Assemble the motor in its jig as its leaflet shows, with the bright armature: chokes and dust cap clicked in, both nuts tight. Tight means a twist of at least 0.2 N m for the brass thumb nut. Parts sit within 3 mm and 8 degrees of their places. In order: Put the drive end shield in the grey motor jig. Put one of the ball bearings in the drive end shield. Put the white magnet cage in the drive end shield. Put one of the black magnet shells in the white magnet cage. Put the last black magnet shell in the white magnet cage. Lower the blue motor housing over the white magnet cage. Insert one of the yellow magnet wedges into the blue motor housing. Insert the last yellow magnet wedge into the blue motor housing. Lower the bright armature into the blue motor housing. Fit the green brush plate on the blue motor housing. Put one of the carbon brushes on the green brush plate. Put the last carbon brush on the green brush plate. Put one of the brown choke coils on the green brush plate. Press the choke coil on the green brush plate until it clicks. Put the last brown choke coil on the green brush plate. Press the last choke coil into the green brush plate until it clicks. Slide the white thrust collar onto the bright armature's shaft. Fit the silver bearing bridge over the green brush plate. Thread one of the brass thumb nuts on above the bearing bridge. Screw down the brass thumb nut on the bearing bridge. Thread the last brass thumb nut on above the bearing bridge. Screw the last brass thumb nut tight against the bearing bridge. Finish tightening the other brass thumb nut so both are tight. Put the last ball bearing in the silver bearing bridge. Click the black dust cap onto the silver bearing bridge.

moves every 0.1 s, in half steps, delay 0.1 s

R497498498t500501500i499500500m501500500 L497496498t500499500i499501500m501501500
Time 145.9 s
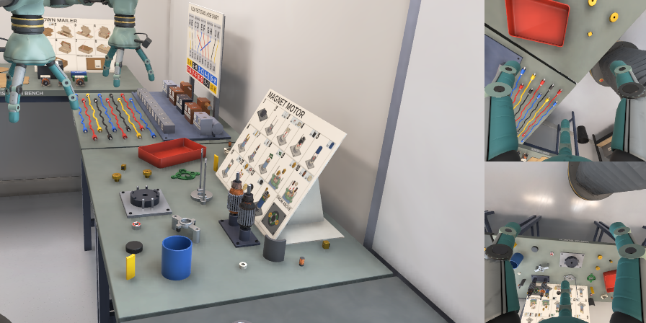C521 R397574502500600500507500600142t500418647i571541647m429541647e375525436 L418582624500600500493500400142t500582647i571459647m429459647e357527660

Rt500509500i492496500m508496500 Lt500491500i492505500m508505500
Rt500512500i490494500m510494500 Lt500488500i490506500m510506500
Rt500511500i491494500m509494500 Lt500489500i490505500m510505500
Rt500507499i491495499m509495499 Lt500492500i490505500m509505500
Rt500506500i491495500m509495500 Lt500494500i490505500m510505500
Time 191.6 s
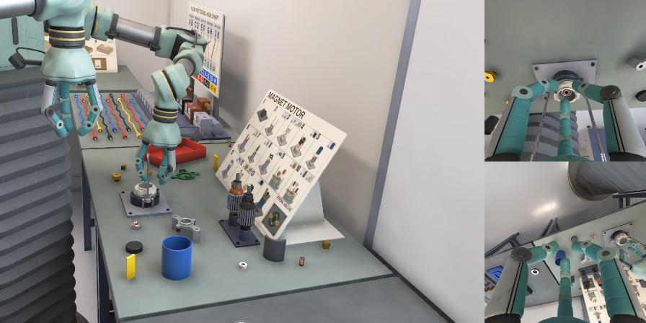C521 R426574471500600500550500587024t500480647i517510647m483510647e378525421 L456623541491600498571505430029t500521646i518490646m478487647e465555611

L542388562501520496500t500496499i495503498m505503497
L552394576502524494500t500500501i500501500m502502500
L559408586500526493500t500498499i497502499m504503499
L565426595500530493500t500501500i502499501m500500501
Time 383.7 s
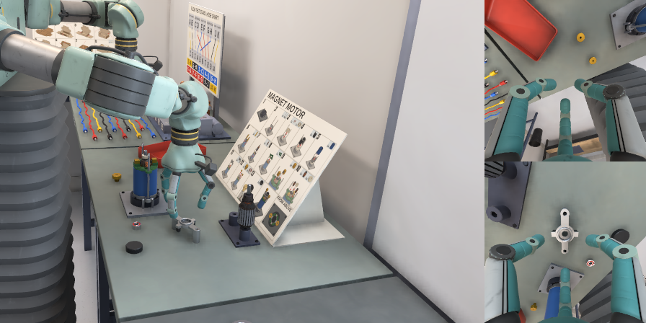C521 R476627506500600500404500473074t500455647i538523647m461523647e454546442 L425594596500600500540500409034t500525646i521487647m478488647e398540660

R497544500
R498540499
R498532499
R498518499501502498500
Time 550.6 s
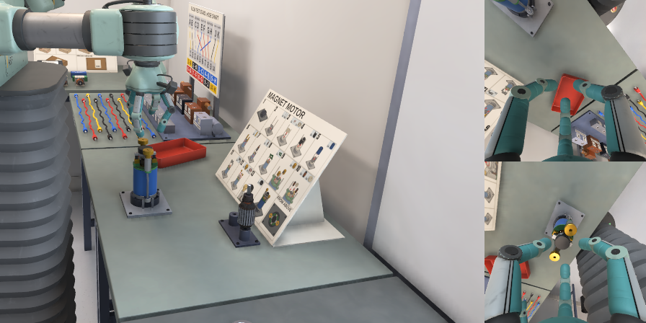C521 R450587533500600500405500470064t500460647i534520647m465520647e460523461 L442595589500600500400500496030t500523646i520488646m480489646e411504644

R513434404
R512460420
R506480446
hold
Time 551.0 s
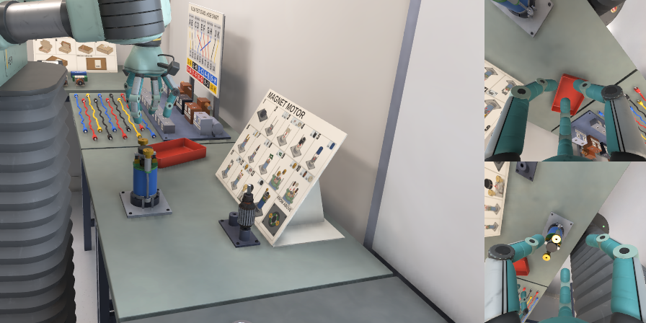C521 R452578519500600501405500470074t500455646i539522647m461523647e456518449 L442594589500600500400500496030t500523646i520488646m480489646e411504644

R500496490
hold
hold
hold
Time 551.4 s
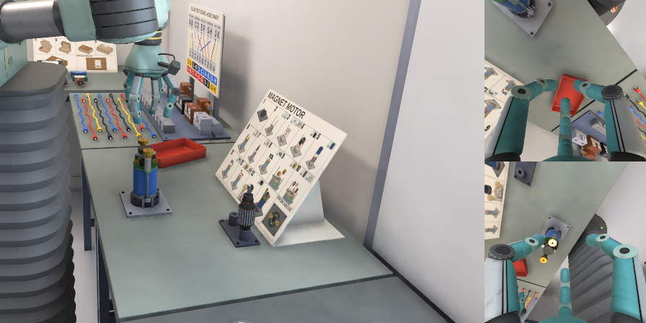C521 R453577516500600500405500470074t500455646i539522647m461523647e455517446 L442595589500600500400500496030t500523646i520488646m480489646e411504644

hold
hold
hold
hold
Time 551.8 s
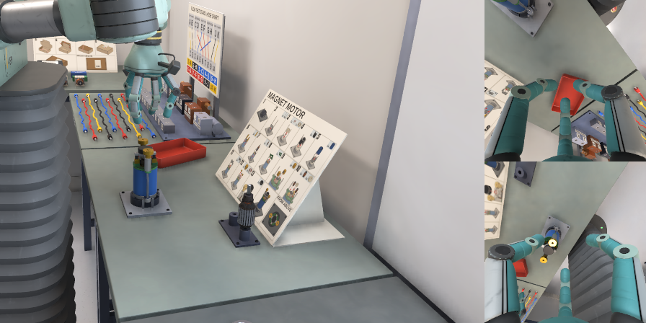C521 R453577516500600500405500470074t500455646i539522647m461523647e455517446 L442594589500600500400500496030t500523646i520488646m480489646e411504644

hold
hold
hold
hold
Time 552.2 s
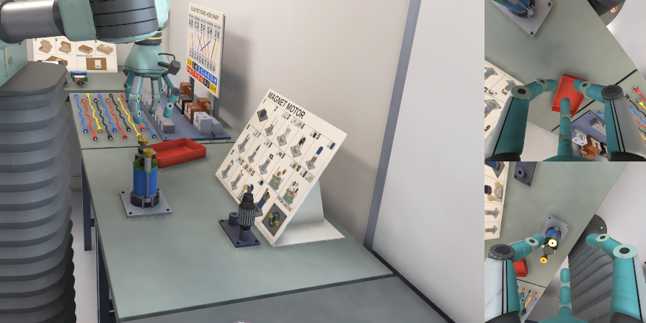C521 R453577516500600500405500470074t500455646i539522647m461523647e455517446 L442594589500600500400500496030t500523646i520488646m480489646e411504644

done
